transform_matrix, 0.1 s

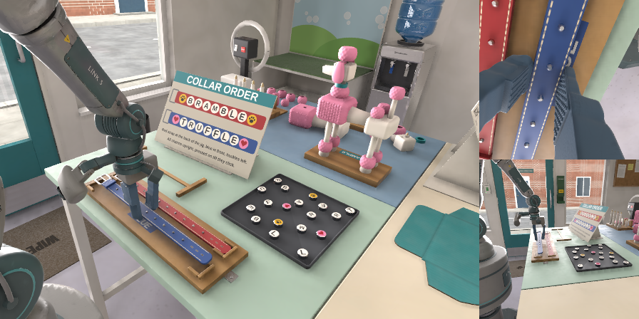R 355 130 857, 4 0 -100, -100 -1 -4, 27. Base. Camera 44 -446 1370, 66 56 -50, 66 -75 4
matrix: 0.006 -0.999 0.038 0.355 -1.000 -0.006 0.001 0.130 -0.001 -0.038 -0.999 0.857; gripper: 0.027
base: 0.000 0.000 0.000

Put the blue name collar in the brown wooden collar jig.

matrix: 0.006 -0.998 0.068 0.345 -1.000 -0.006 0.001 0.130 0.000 -0.068 -0.998 0.849; gripper: 0.016
